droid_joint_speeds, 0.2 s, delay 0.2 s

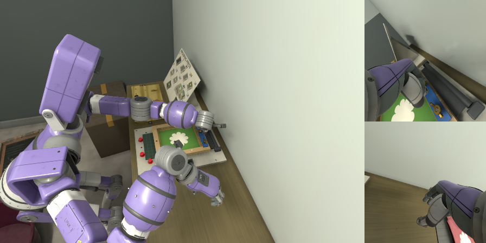R joints 119 64 -58 109 62 -100 59, 551 -325 193, 0 0 -100, 91 -41 0, 46, tips 15 17 125, 21 77 126, 4 77 126, -13 77 122. L joints 122 -14 -72 24 35 -108 106, 672 41 73, 1 2 -100, -24 -97 -2, 0, tips 21 -44 80, 14 -69 129, 6 -44 74, -10 -40 66. Torso joints 290. Base. Camera 412 -585 822, 16 69 -71, 97 -23 0

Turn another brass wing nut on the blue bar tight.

[0.00, 0.00, 0.00, 0.00, 0.00, 0.00, 0.00, 0.52, 0.000, 0.000, 0.000, 0.000, 0.000, 0.000, 0.000, 0.000, 0.000, 0.000, 0.000, 0.000, 0.01, -0.01, 0.00, -0.01, 0.00, 0.00, 0.00, 1.00, 0.000, 0.000, 0.000, 0.000, 0.000, 0.000, 0.000, 0.000, 0.000, 0.000, 0.000, 0.000, 0.000, 0.000, 0.000, 0.00]
